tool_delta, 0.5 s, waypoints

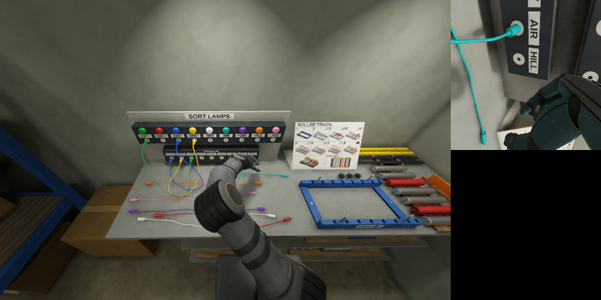R 174 597 536, 71 71 -2, 3 0 100, 17, tips 12 19 104, 12 60 105, 5 37 62. Base. Head 0 42. Camera 740, 0 66 75, 100 0 0

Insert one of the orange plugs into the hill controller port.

R566497572498500498501t500500500i500500500m500499500 B500500500
